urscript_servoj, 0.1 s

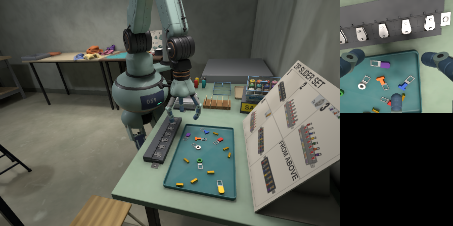R joints 5 24 124 1 24 -96, 382 -33 85, 0 0 -100, -1 100 0, 85, tips 0 -56 147, 41 23 147, -42 24 147. Torso joints 288. Base. Camera 878 -403 433, -75 46 -48, 56 82 -8
servoj([0.0806, 0.4235, 2.1682, 0.0167, 0.4270, -1.6781])
rq_move(103)
set_thumb([0.000, -0.056, 0.147])
set_index([0.041, 0.023, 0.147])
set_middle([-0.042, 0.024, 0.147])
set_torso([0.288])
set_base([0.000, 0.000, 0.0000])

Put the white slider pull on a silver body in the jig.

servoj([0.0867, 0.4461, 2.1155, 0.0174, 0.4577, -1.6102])
rq_move(137)
set_thumb([0.000, -0.047, 0.147])
set_index([0.030, 0.017, 0.135])
set_middle([-0.032, 0.018, 0.138])
set_base([0.000, 0.000, -0.0002])
